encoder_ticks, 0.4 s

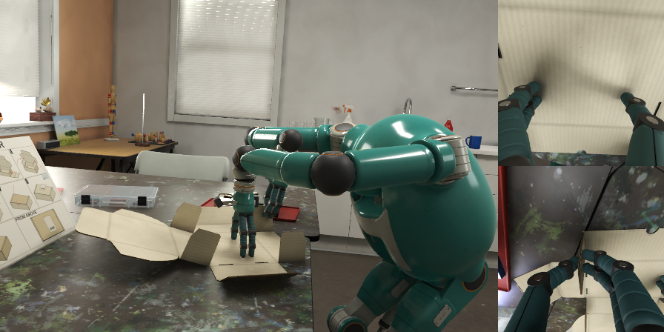R joints 98 64 -61 140 76 -99 7, 397 -142 811, 24 -5 -97, 2 100 -4, 0, tips 0 -8 146, 12 9 147, -12 8 147. L joints 110 36 -74 87 -96 88 -16, 522 -6 762, 1 0 -100, -1 -100 0, 120, tips 0 69 146, 12 -68 147, -12 -68 146. Torso joints 342. Base. Camera 854 1056 1144, -30 -94 -15, -95 30 6
3165,2774,1357,3639,2908,919,2129,0,0,-8,146,12,9,147,-12,8,147,3299,2454,1210,3034,958,3053,1866,120,0,69,146,12,-68,147,-12,-68,146,342,0,0,2048

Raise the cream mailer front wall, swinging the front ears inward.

3170,2776,1364,3615,2926,923,2106,0,0,7,137,12,-4,141,-12,-4,141,3283,2454,1204,3030,950,3035,1858,106,0,62,148,12,-59,150,-12,-55,150,341,0,0,2048
